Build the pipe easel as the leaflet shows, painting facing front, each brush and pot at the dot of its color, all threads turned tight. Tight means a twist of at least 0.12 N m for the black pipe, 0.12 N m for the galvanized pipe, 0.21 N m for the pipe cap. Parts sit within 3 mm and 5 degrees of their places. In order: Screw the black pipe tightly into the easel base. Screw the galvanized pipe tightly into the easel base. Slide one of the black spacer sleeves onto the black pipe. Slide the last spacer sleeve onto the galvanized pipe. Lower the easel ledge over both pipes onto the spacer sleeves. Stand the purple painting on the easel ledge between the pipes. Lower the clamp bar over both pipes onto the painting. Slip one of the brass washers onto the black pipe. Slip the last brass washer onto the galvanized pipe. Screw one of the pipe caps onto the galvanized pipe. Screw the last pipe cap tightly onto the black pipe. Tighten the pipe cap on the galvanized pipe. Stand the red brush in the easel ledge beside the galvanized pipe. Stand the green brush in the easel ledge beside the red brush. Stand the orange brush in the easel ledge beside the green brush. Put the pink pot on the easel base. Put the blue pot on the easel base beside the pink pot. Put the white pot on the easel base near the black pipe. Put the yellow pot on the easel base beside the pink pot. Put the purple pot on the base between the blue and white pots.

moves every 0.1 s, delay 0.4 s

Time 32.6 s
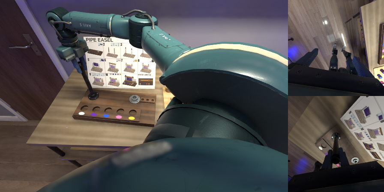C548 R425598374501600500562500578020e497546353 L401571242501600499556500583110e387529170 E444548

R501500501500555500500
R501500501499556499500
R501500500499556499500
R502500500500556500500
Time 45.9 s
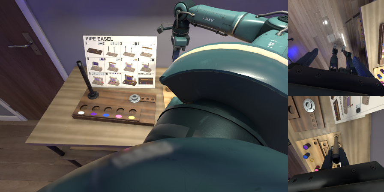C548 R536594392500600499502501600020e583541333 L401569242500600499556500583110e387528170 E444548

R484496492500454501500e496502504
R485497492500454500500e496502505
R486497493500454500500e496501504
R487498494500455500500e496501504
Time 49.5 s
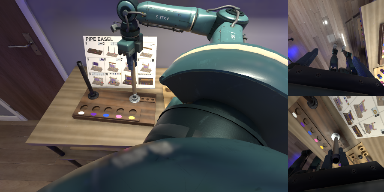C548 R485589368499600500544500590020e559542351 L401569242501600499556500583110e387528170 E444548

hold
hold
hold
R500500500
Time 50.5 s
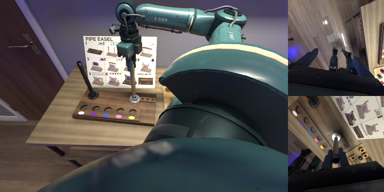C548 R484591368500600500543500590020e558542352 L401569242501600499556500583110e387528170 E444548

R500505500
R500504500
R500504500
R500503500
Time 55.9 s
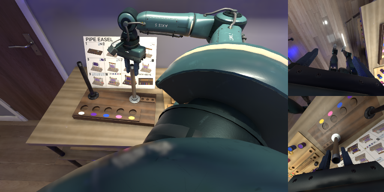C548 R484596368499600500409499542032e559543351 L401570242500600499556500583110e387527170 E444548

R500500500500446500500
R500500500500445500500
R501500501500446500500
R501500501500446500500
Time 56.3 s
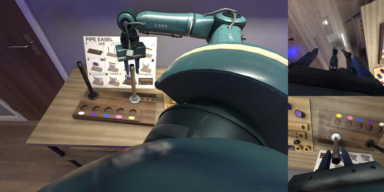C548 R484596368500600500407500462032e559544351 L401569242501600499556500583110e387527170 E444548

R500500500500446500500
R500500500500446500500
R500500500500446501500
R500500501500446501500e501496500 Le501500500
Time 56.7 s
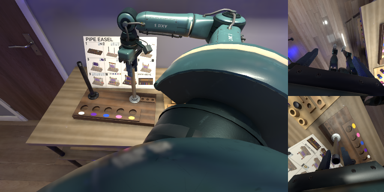C548 R484596368500600500465500406032e558544351 L401569242501600499556500583110e387527170 E444548

R500500501500446500500 Le500503502
R499499501500445500500
R500500499500447500500
R500500500500447500500
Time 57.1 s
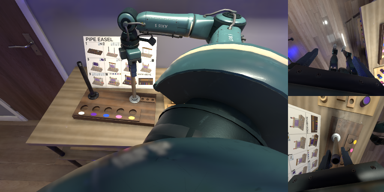C548 R484596368500600500545500411032e559544351 L401569242501600499556500583110e387527170 E444548

R500500500500446500500
R499500500500445500500
R500500500500446500500
R500500500500446500500
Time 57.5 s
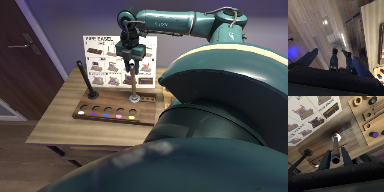C548 R484595368500600501596501472032e559543351 L401569242501600499556500583110e387527170 E444548

R500500500500446500500
R499500500500450500500
R500500500500469500500
hold
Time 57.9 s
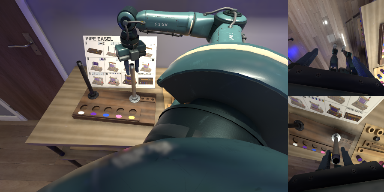C548 R484595368500600500586500551032e559543351 L401569242501600499556500583110e387527170 E444548

hold
R500500500500500500500
hold
R500500500500500500468
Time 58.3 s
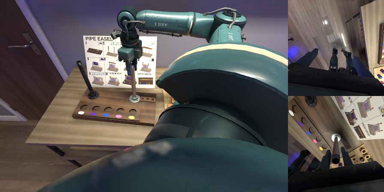C548 R484595368500600500543500590032e558543351 L401569242501600499556500583110e387527170 E444548

hold
hold
hold
hold
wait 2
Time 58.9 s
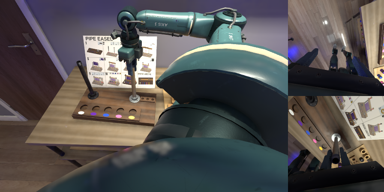C548 R484595368500600500543500590021e558543351 L401569242501600499556500583110e387527170 E444548

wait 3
R501500501500523500500
R501500501500546500500
R501500501500553500500e501497501
R501500501500555500500
R501500501500555500500
R501500501500554500500
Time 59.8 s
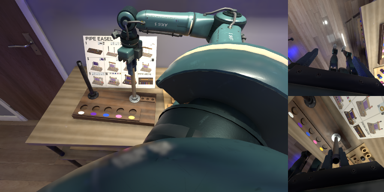C548 R484595368500600500555500583020e559543351 L401569242501600499556500583110e387527170 E444548

R501500501500555500500
R501500501500554500500
R501500500500554500500
R501500500500555500500
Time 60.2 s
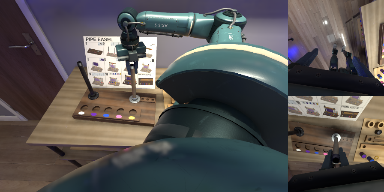C548 R484596368500600500598500518020e559543351 L401569242501600499556500583110e387528170 E444548

R501500500500555500500
R501500500500554500500
R501500500500554500500
R501500500499555500500
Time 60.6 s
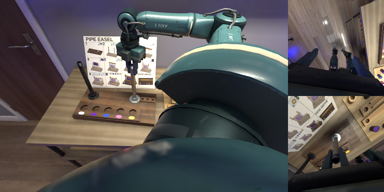C548 R484596368500600500580501440020e559544351 L401569242501600499556500583110e387528170 E444548

R501500500499553500500
R501500500500553500500e500496500 Le501500500
R501500500500554500500
R501500500499555500500
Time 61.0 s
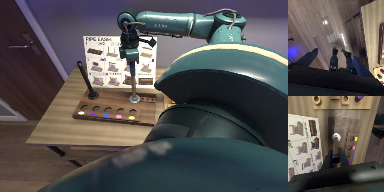C548 R484596368500600500509500400020e559544351 L401569242501600499556500583110e387528170 E444548

R501500500499555500500
R501500500499554500500
R500500500499554500500
R500500500499554500500
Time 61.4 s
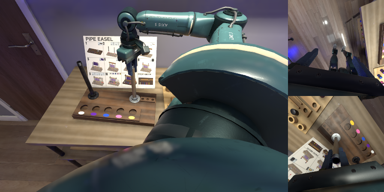C548 R484596368500600500434500425020e559543351 L401569242501600499556500583110e387527170 E444548

R500500500499554500500
R500500500499554500500
R500500500499554500500
R500500500499553500500
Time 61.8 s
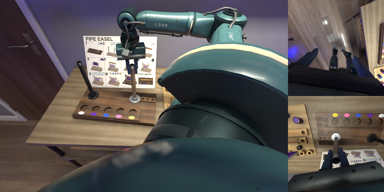C548 R484596368500600500400500497020e559543351 L401569242501600499556500583110e387527170 E444548

R500500500500554500500
R500500500500550500500
R500500501500531500500
R500500501500512501500
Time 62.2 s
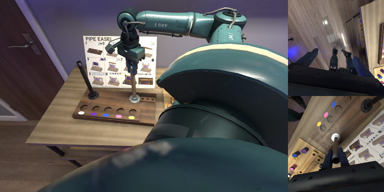C548 R484596368500600500430500572020e559543351 L401569242501600499556500583110e387527170 E444548

hold
hold
R500500500500499500512
hold
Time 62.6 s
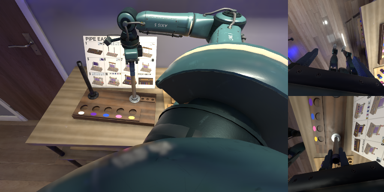C548 R484596368500600500490500600020e558543351 L401569242501600499556500583110e387527170 E444548

R500500500500500501500
hold
hold
R500500500
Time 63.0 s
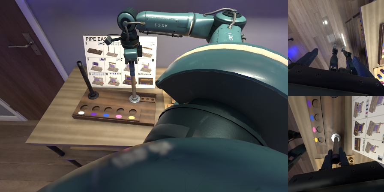C548 R484596368500600500492500600024e558543352 L401569242501600499556500583110e387527170 E444548

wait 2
R500500500500477500500
R500500500500455500500
R500500499500447500500
R500500499500446500500
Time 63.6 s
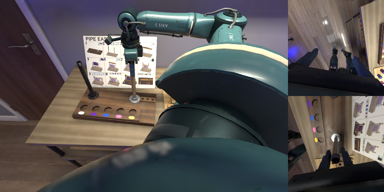C548 R484596368499600500492500600032e559543351 L401569242501600499556500583110e387527170 E444548

R500500500500445500500
R500500500500445500500
R500500500500446500500
R500500500501447500500
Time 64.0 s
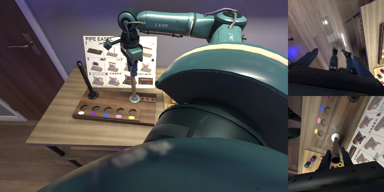C548 R484596368499600500443500582032e559543351 L401569242501600499556500583110e387527170 E444548

R501500500501447501500
R501500500500446500500
R500500500500445500500
R500500500500446500500
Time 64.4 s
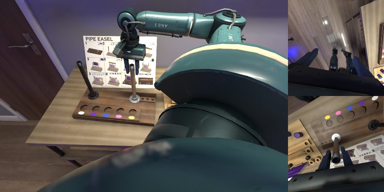C548 R484596368500600499401500512032e558544351 L401569242501600499556500583110e387527170 E444548

R500500500500447500500
R500500500500446500500
R500500501500446500500
R500500501500447500500
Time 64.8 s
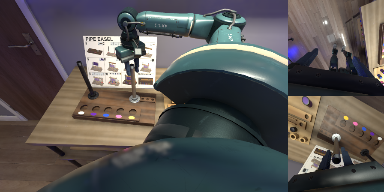C548 R484596368500600500424500435032e558544351 L401569242501600499556500583110e387527170 E444548

R500500500500445501500
R500500500500445501500e501496499 Le500501500
R500500500500446500500
R500500501500447500500
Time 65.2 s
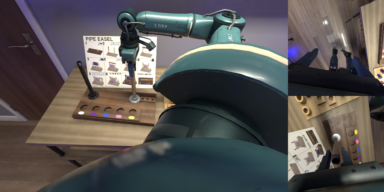C548 R484596368500600500494500400032e558544351 L401569242501600499556500583110e387527170 E444548

R500501500500446500500
R500500500500446500500
R500500500500446500500
R500500500500446500500
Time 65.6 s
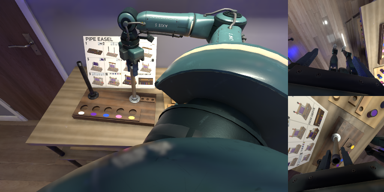C548 R484596368500600500569501428032e559543351 L401569242500600499556500583110e387528170 E444548

R500500500500446500500
R500500500500446500500
R499500500500447500500
R499500500500449500500
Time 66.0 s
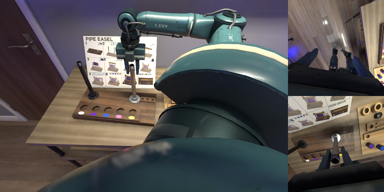C548 R484596368500600500600500502032e559544351 L401569242500600499556500583110e387528170 E444548

R500500500500469500500
hold
hold
R500500500500500500500
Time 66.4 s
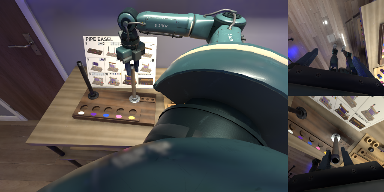C548 R484596368500600500566500575032e559544351 L401569242501600499556500583110e387528170 E444548

hold
R500500500500500500468
hold
hold
hold
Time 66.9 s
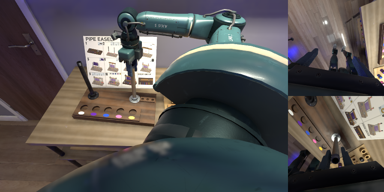C548 R484596368500600500543500590032e559544351 L401569242501600499556500583110e387528170 E444548

hold
hold
R500500501500523500500
R500500501500546500500
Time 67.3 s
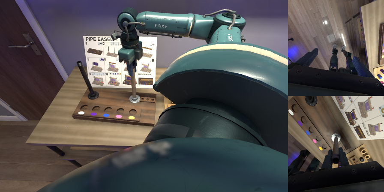C548 R484596368500600500543500590020e559544351 L401569242501600499556500583110e387528170 E444548

R501500501500554500500
R501500501500554500500
R501500501500555500500
R501500501500555500500
R501500501500555500500e500496500 Le501500500
